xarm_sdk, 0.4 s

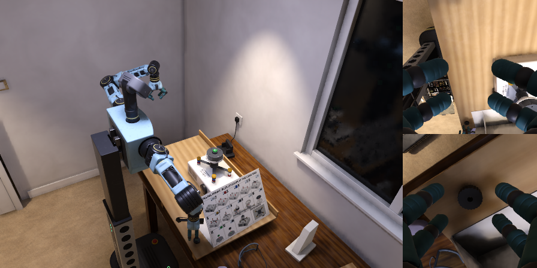R 193 -370 153, 0 0 -100, 51 86 0, 48, tips 19 -32 131, 19 32 131, -19 32 131, -19 -32 131. L 332 375 567, 0 0 -100, 99 -14 1, 35, tips 19 25 110, 19 -25 110, -19 -25 110, -19 25 110. Base. Camera -323 -1265 1607, 42 68 -60, 86 -51 3
right.set_servo_cartesian([193.3, -369.7, 153.2, 180.0, -0.1, 149.2])
right.set_gripper_position(369)
right.move_thumb(18.6, -32.4, 131.3)
right.move_index(18.6, 32.3, 131.1)
right.move_middle(-18.6, 32.3, 130.9)
right.move_ring(-18.6, -32.1, 131.0)
left.set_servo_cartesian([331.8, 374.6, 567.2, 179.7, 0.0, 81.9])
left.set_gripper_position(263)
left.move_thumb(18.6, 25.3, 109.6)
left.move_index(18.6, -25.4, 110.0)
left.move_middle(-18.6, -25.4, 109.7)
left.move_ring(-18.6, 25.2, 109.5)
base.move(0.0, 0.0, 0.0)

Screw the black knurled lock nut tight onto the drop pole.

right.set_servo_cartesian([193.8, -370.0, 140.1, 180.0, -0.1, 149.2])
right.set_gripper_position(371)
right.move_thumb(18.6, -32.0, 131.4)
right.move_index(18.6, 32.6, 131.1)
right.move_middle(-18.6, 32.1, 130.9)
right.move_ring(-18.6, -32.2, 131.0)
left.set_servo_cartesian([331.9, 374.5, 567.6, 179.7, 0.0, 81.9])
left.set_gripper_position(266)
left.move_thumb(18.6, 25.8, 109.5)
left.move_index(18.6, -25.1, 109.5)
left.move_middle(-18.6, -25.2, 109.5)
left.move_ring(-18.6, 25.0, 109.4)
base.move(0.1, -0.2, 0.0)
